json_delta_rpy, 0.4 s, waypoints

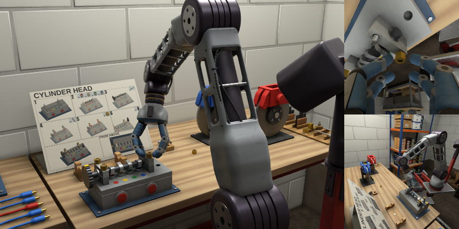R 502 -385 140, 15 45 -88, -95 30 -1, 28, tips 19 -22 147, 18 22 146, -18 21 147, -18 -21 147. Base. Camera 550 650 591, -11 -95 -30, -99 12 -1

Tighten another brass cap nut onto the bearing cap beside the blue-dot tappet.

{"arm": {"position": {"x": -13.2, "y": -2.6, "z": 0.1}, "rotation": {"roll": -0.1, "pitch": 0.2, "yaw": 55.8}, "index": {"index_x": 0.0, "index_y": 0.1, "index_z": -0.1}, "middle": {"middle_x": 0.0, "middle_y": 0.3, "middle_z": 0.1}, "ring": {"ring_x": 0.0, "ring_y": -0.3, "ring_z": 0.1}}}
